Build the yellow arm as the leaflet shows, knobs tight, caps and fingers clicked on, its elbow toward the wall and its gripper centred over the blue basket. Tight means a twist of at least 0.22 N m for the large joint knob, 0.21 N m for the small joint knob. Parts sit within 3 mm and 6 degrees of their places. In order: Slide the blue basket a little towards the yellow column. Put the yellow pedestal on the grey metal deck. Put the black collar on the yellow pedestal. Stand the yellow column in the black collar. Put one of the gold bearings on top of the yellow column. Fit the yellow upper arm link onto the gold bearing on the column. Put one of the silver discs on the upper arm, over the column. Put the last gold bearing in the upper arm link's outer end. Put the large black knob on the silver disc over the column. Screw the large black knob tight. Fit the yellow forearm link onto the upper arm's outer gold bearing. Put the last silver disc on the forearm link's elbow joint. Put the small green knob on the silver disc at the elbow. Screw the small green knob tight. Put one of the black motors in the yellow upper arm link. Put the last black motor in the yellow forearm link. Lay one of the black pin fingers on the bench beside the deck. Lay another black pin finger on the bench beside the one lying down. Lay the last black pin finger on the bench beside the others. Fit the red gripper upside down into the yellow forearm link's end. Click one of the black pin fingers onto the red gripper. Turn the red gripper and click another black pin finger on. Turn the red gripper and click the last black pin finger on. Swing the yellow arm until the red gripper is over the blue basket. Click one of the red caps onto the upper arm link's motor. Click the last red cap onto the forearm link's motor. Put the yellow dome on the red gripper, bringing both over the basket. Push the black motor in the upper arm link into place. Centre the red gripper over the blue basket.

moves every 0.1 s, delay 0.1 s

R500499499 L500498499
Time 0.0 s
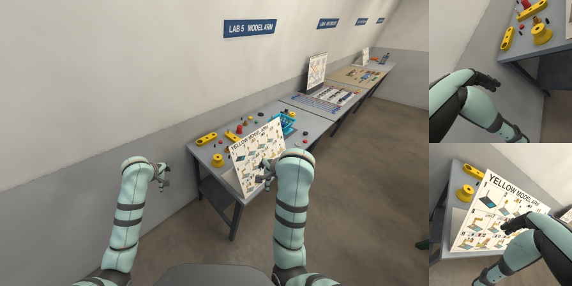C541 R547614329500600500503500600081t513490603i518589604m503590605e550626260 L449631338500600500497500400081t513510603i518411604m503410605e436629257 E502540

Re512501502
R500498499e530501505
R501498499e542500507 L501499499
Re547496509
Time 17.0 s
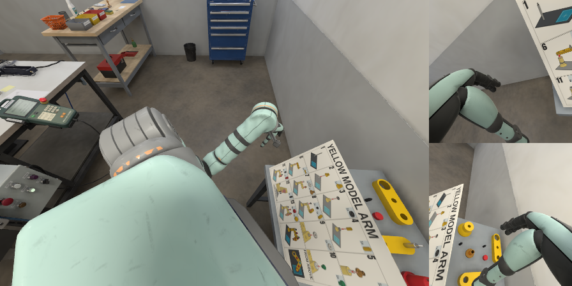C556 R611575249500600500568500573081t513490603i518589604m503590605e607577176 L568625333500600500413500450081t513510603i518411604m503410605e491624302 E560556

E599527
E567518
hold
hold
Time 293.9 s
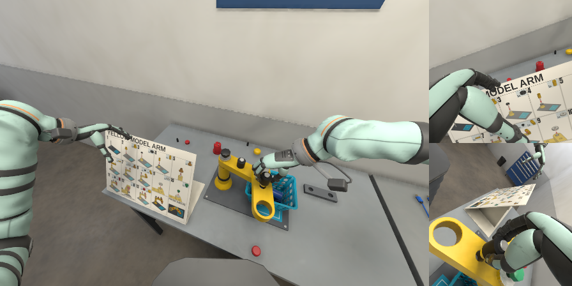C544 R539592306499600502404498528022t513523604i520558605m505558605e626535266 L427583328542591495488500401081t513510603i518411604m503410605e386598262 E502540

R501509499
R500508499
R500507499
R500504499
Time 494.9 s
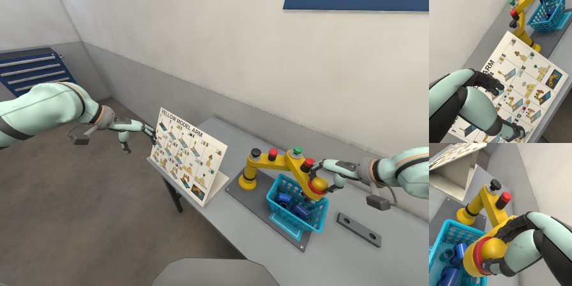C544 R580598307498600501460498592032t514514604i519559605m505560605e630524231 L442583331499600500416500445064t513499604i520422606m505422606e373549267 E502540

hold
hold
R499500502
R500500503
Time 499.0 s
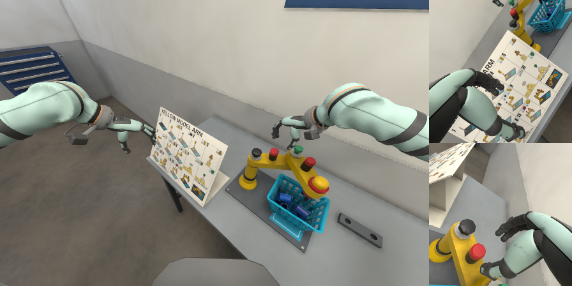C544 R558585337500600499460500592048t513509604i520570605m505570605e626555270 L443583330500600500416500445064t513499604i520422606m505422606e374549266 E502540

R500518501
R501509499
hold
hold
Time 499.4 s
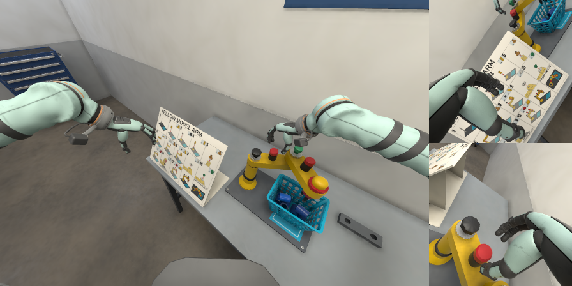C544 R557591338499600500460500592048t513509604i520570605m505570605e624559272 L442583330499600500416500445064t513499604i520422606m505422606e373549266 E502540

R500508499500500499500
R500516499t500503500i500497500m500497500
R500517499i500498500m500499500
R501516499t500508500i500496500m500497500
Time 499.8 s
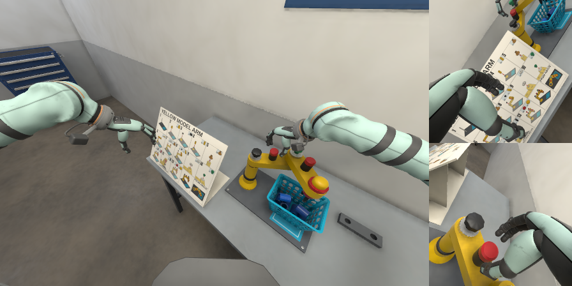C544 R557596338500600500460500592046t513510604i520568605m505568605e624562272 L443583331500600500416500445064t513499604i520422606m505422606e374549266 E502540

R500514499500500500500t500501500i500499500m500499500
R500511499t500504500i500497500m500497500
R500506499t500498500i500499500m500499500
hold
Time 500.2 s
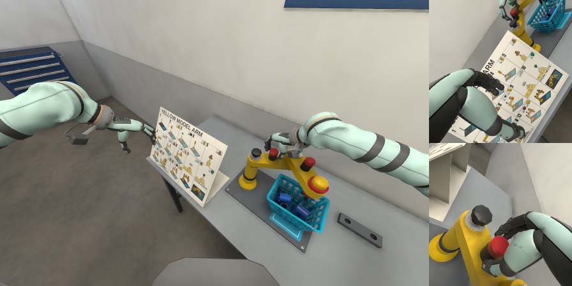C544 R557603339500600500460500592039t513514604i520566605m505566605e624565272 L443583331500600500416500445064t513499604i520422606m505422606e373549266 E502540

Ri500501500
Rt500503500i500497500m500497500
Rt500509500i500492500m500492500
Rt500502500i500499500m500499500
Rt500505499i500498499m500498499
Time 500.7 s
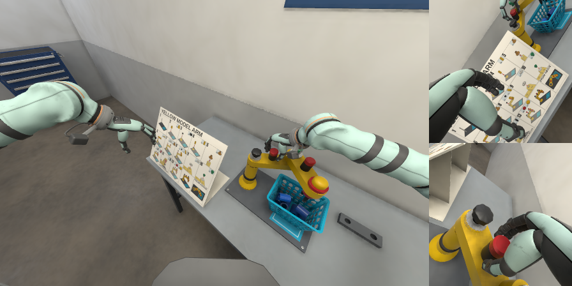C544 R557603339500600500460500592034t513516604i520562605m505563605e624566271 L443583331500600500416500445064t513499604i520422606m505422606e373549266 E502540

Rt500502500i500496500m500496500
Rt500503500i500496500
Rt500503501i500497501m500496501
Rt500499500i500501500m500499500
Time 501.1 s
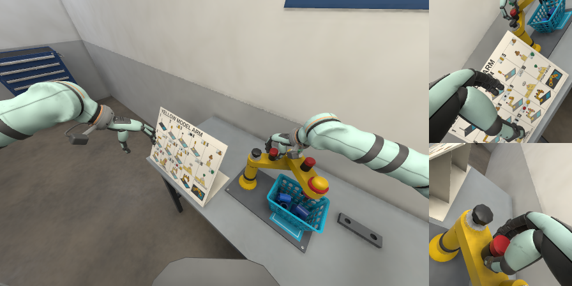C544 R557603339500600500460500592027t513519604i520558605m505559605e624566271 L443583331500600500416500445064t513499604i520422606m505422606e374549266 E502540

Rt500504499i500499500m500498499
Rt501508498i499497499m500496498
Rt501511498i499496499m500495498
R501498499t501509498
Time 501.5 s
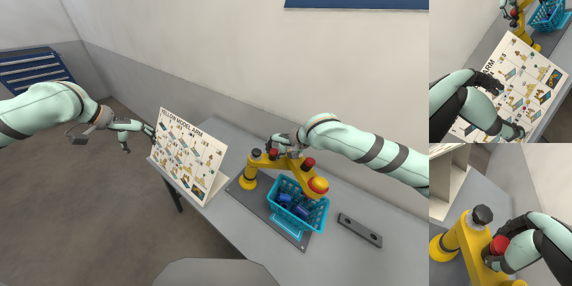C544 R557603339500600500460500592025t513521604i520557605m505558605e624566271 L443583331500600500416500445064t513499604i520422606m505422606e374549266 E502540

R503498500t500510498i500495499m500494498
R503498501t500506499i500497500m500495499
R503498501
R502499501
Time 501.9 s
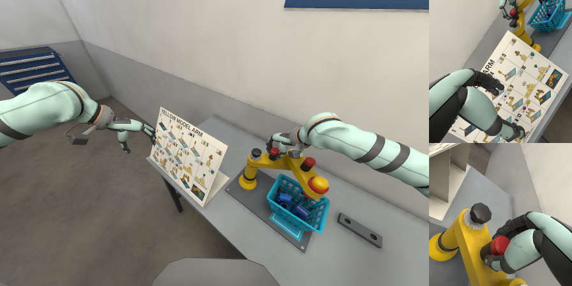C544 R557603339500600500460500592024t513521604i520557605m505558605e624566271 L443583331500600500416500445064t513499604i520422606m505422606e374549266 E502540

R501501500
R501503499
R501503499
R500502499
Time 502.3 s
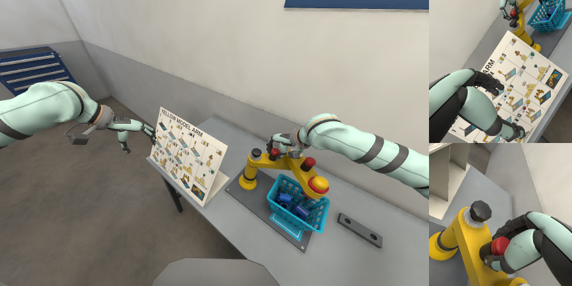C544 R558604340500600500460500592024t513521604i520557605m505558606e624566271 L443583331500600500416500445064t513499604i520422606m505422606e374549266 E502540

R500502499
hold
hold
Rm500496499
Rt500502500i500499500m500499500
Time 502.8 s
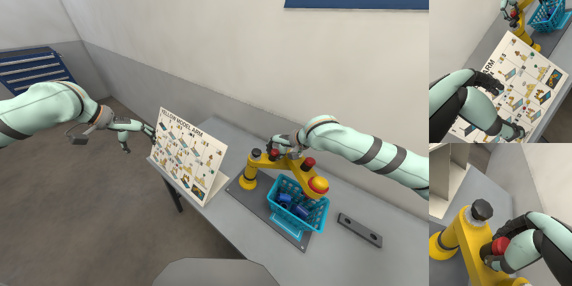C544 R558605340500600500460500592026t513520604i520557606m505559606e624567271 L443583331500600500416500445064t513499604i520422606m505422606e374549266 E502540

Rt500499500i500501500m500501500
Rt500499500m500501500
Rt500498500i500502500m500502500
Rt500498500i500503500m500503500
Rt500496500i500506500m500505500
Rt500497500
Ri500503500
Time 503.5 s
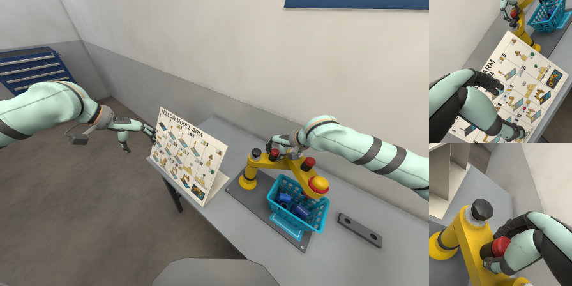C544 R558605340500600500460500592032t513517604i520561606m505562606e624567271 L443583331500600500416500445064t513499604i520422606m505422606e373549266 E502540

Rm500500499
R500497499t500498500i500501500m500501499
R500488499t500494500i500505500m500505500
R500475499t500495500
R500461498m500503500
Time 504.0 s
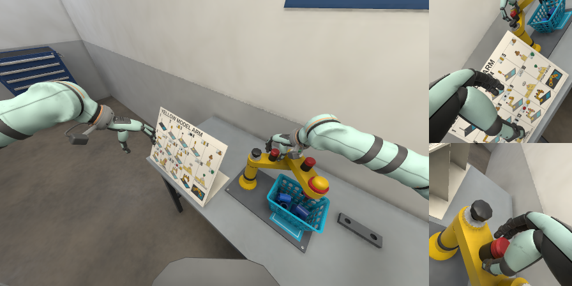C544 R558603340500600500460500592039t513514604i520565606m505566605e624566271 L443583331499600500416500445064t513499604i520422606m505422606e373549266 E502540

R501453497
R512461488t500497500i500502500m500502500
R525475477i500502500
R535487470
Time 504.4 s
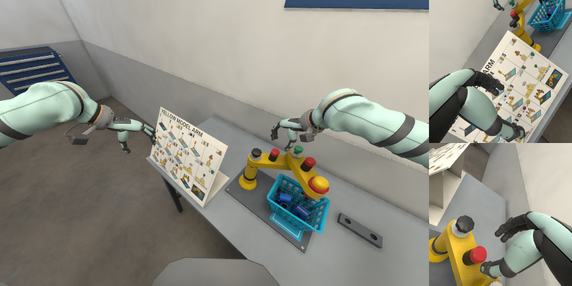C544 R559588339500600500460500592046t513510604i520568606m505569605e626555270 L443583331500600500416500445064t513499604i520422606m505422606e374549266 E502540

R539496466499501500500
R540500464
R540500464
R538501465
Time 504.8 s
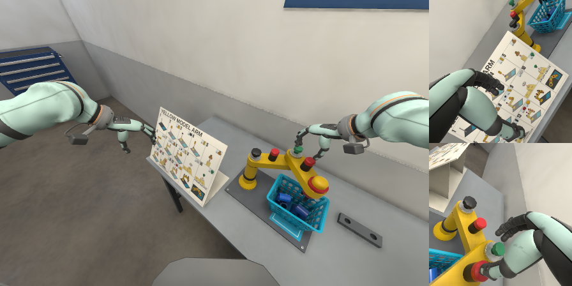C544 R574583326500600500461500592050t513508604i520570606m505570605e634542247 L442583331500600500416500445064t513499604i520422606m505422606e373549266 E502540

R536503466499500500500
R532507471
R528512477500501500500
R526518479
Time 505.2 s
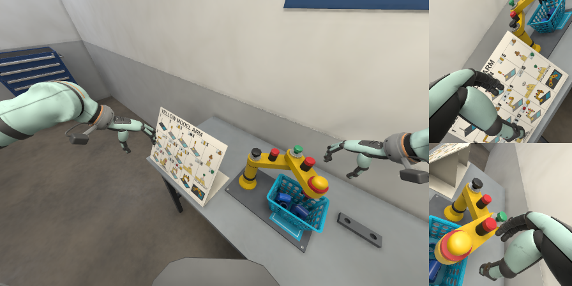C544 R590585311500600500461500592050t513508604i520570605m505570605e625515225 L443583331500600500416500445064t513499604i520422606m505422606e373549267 E502540

R524521479
R523521479
R522520479
R522520480
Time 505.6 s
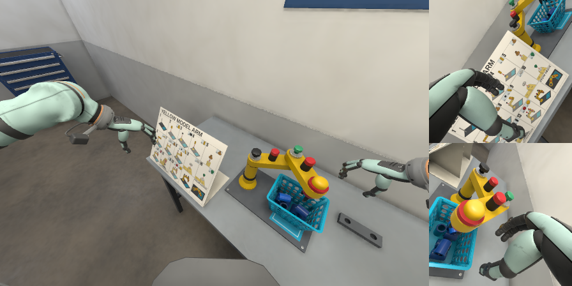C544 R602595301500600500461500592050t513508604i520570605m505570605e623514218 L443583331500600500416500445064t513499604i520422606m505422606e373549266 E502540

R521520480
R518517482
R515514486500501500500
R509508491
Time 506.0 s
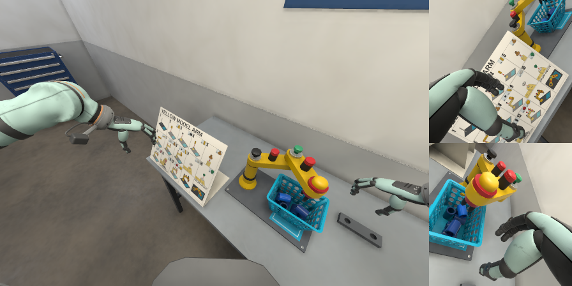C544 R611604293500600500461500592050t513508604i520570605m505570605e624517214 L443583331500600500416500445064t513499604i520422606m505422606e373549267 E502540

R503502496
hold
hold
R494485502499496500500t500498500i500502500m500502500
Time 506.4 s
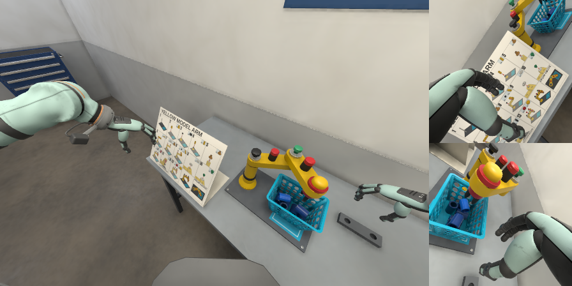C544 R614606291500600500462500593050t513508604i520570605m505570605e624518213 L442583331499600500416500445064t513499604i520422606m505422606e373549267 E502540

R488471504500492500500t500493500i500507500m500507500
R483462506500488499500i500507500
R479459508500486500500
R476469511500484500500
